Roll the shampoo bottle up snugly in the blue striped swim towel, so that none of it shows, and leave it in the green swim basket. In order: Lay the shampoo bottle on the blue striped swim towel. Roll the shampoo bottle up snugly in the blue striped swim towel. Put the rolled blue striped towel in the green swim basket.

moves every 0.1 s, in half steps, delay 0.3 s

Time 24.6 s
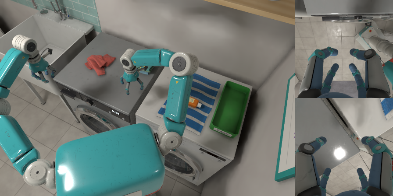C556 R482719416500600499465499406101t500443623i557500623m500557623r443500623e540639382 L373693409500600500596500529040t500527623i526500623m500474623r474500623e350666346

R504498497 L504496499 B485498443
B483497434
R502498500 B481496425
L502498500 B481494419
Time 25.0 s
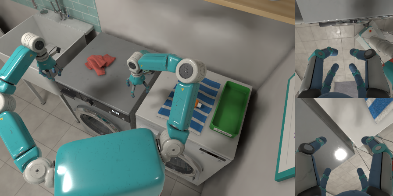C556 R495719409500600499455500411101t500443623i557500623m500557623r443500623e548639368 L385692413500600500598500519040t500527623i526500623m500474623r474500623e356666353

B482492416
B483490417
B485489427
B488486440
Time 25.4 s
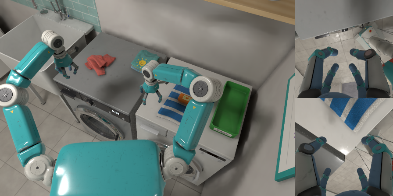C556 R513719394500600500440500420101t500443623i557500623m500557623r443500623e559639345 L406692418500600500600500502040t500527623i526500623m500474623r474500623e366666364

B492484458
B496482476
R498500502 L498498500 B500481481
L498498498 B505480478
